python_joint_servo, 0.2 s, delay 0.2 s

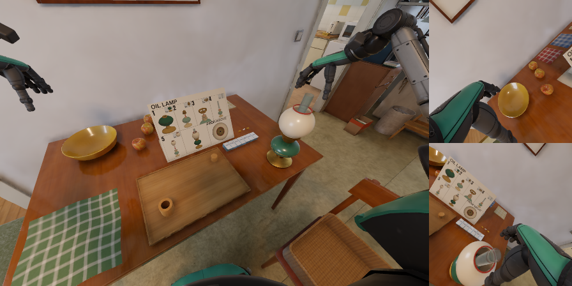R joints 53 65 -15 77 76 -87 -19, 521 -502 391, 0 0 -100, 96 27 -1, 92, tips 15 -7 124, 21 101 125, 4 100 125, -13 101 122, -28 98 105. L joints 80 43 -43 63 54 -81 12, 655 381 400, 0 0 -100, -100 -9 0, 96, tips 15 12 123, 21 -106 124, 4 -106 125, -13 -107 122, -28 -104 102. Torso joints 318. Base. Head -15 41. Camera 106 -22 628, 69 -20 -70, -26 -97 1
right.servo_j([0.930, 1.142, -0.259, 1.343, 1.324, -1.512, -0.338])
right.gripper.move(0.092)
right.move_thumb(0.015, -0.007, 0.124)
right.move_index(0.021, 0.101, 0.125)
right.move_middle(0.004, 0.100, 0.125)
right.move_ring(-0.013, 0.101, 0.122)
right.move_little(-0.028, 0.098, 0.105)
left.servo_j([1.390, 0.757, -0.753, 1.105, 0.935, -1.418, 0.215])
left.gripper.move(0.096)
left.move_thumb(0.015, 0.012, 0.123)
left.move_index(0.021, -0.106, 0.124)
left.move_middle(0.004, -0.106, 0.125)
left.move_ring(-0.013, -0.107, 0.122)
left.move_little(-0.028, -0.104, 0.102)
torso.move(0.318)
base.move(0.000, 0.000, 0.000)
head.move(-0.263, 0.715)

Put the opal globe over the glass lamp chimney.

right.servo_j([1.131, 1.121, -0.293, 1.116, 1.278, -1.613, -0.509])
right.move_little(-0.028, 0.100, 0.105)
